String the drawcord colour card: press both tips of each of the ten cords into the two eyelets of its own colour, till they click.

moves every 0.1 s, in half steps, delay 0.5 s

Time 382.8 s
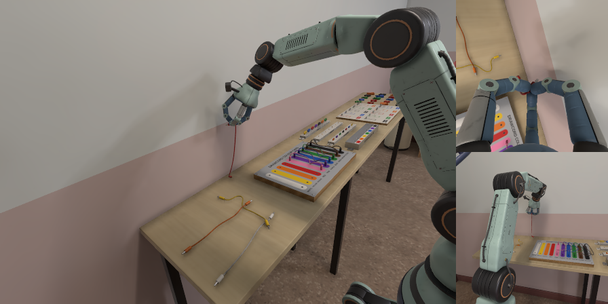C525 R497559449443582502506501600004t500489633i505503631m489506633e585504378

R557492509459560478500
R559498505468562486500
R560498504476564493500
R554500505479564496500
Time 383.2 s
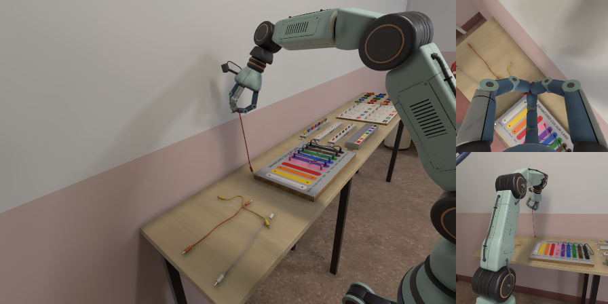C525 R504549450453588495547530583004t500489633i505503631m489506633e583508384

R546504504481562497500
R538510504479562498500
R528520502479560498500
R519534500478558500500t500508493i500498501m510492491
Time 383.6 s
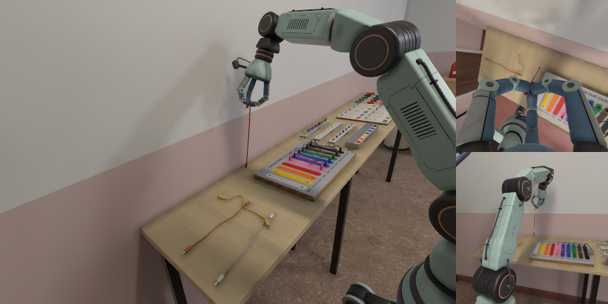C525 R515548451461591488578540548004t500489633i505503631m489506633e584508386

R513550499480556501500
R519558496480556501500
R550552485479554503500
R583540476481552504500
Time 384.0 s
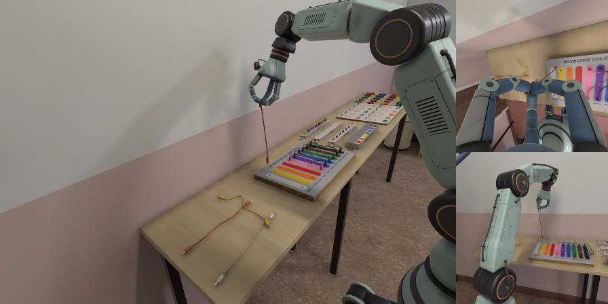C525 R527549452457590494590542494004t500489633i505503631m489506633e592502378

R601532471482548505500
R606530470479546506500
R606532470479544506500
R605536471481542507500
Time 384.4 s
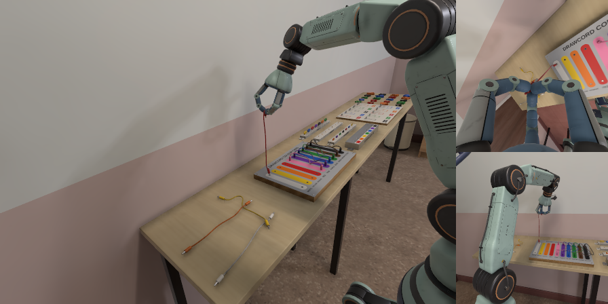C525 R530558452455589498580540455004t500489633i506503631m490506633e594500374

R603546472482538505500
R597558473484534506500
R589568475486532507500
R580578476486528507500
